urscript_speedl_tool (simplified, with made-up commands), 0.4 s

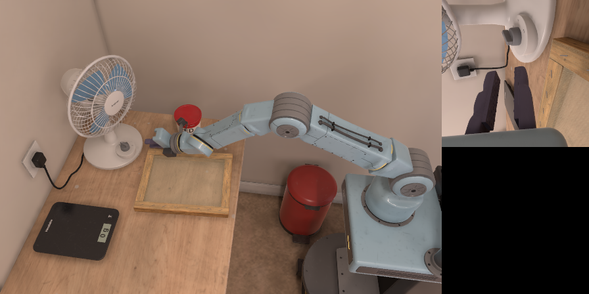R -226 980 795, -90 37 24, 42 89 20, 18. Base. Camera 1945, 0 78 63, 100 0 0

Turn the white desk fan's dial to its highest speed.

speedl(in_tool([0.016, -0.024, 0.113, 0.15, 0.08, -0.28]), a=5)
rq_move(190)
set_base([0.000, 0.000, 0.000])
